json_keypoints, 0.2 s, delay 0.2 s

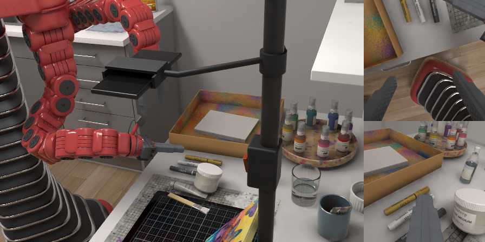R 386 -504 102, 93 -3 -38, -4 -100 0, 0. L 359 -370 198, 0 0 -100, -85 -53 0, 80. Camera -5 -1522 849, 32 80 -51, 91 -41 -7
{"right": {"points": [274.9, -500.1, 147.1, 386.4, -494.2, 102.0, 385.7, -514.2, 102.1]}, "left": {"points": [358.8, -370.0, 317.9, 316.4, -396.1, 197.9, 401.5, -343.6, 198.0]}}

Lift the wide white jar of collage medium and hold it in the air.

{"right": {"points": [270.4, -530.1, 154.7, 377.1, -493.3, 99.8, 377.7, -566.8, 100.9]}, "left": {"points": [358.8, -369.7, 318.2, 316.4, -395.9, 198.1, 401.5, -343.4, 198.2]}}
